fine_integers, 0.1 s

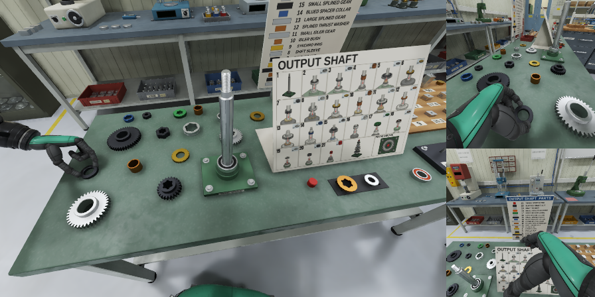R 501 -258 461, 0 61 -79, 100 0 0, 96, tips 15 -12 123, 21 106 124, 4 106 125, -13 107 122, -28 104 102. L 438 460 21, -39 -47 -79, -76 64 0, 20, tips 15 -22 124, 15 -72 126, 6 -44 74, -10 -40 66, -22 -39 59. Base. Camera 192 10 430, 66 9 -75, 11 -99 -3
50144,-25830,46113,-18381,-18445,-6352,9600,1498,-1196,12309,2109,10565,12424,397,10618,12530,-1252,10668,12163,-2814,10436,10223,43823,46049,2150,10626,-22906,3668,2048,1537,-2226,12421,1515,-7186,12552,617,-4363,7388,-985,-4025,6583,-2157,-3904,5943,0,0,0

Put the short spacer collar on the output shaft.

50167,-25838,46097,-18381,-18443,-6349,9600,1493,-1193,12310,2113,10562,12425,393,10616,12531,-1256,10666,12164,-2816,10434,10224,43828,46062,2130,10627,-22905,3664,1235,1459,-2789,12420,1444,-6513,12552,610,-4349,7324,-973,-4037,6522,-2123,-3907,5927,0,9,0
